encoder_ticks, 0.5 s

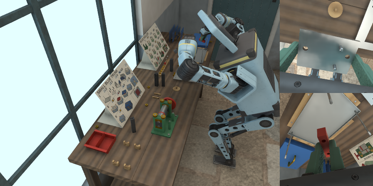R joints 151 83 -87 136 -89 109 -93, 384 -403 206, 32 -24 -92, 61 79 0, 13. L joints 153 33 -92 116 120 -92 -97, 396 104 221, 0 -1 -100, 0 -100 1, 99. Torso joints 321. Base. Camera 130 1442 1083, 34 -70 -62, -92 -39 -7
3769,2993,1054,3596,1030,3283,987,13,3794,2422,1001,3369,3408,1007,948,99,321,0,0,2048

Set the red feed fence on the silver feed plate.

3770,2992,1055,3597,1031,3285,989,0,3795,2424,1002,3369,3409,1006,947,88,321,0,75,2049
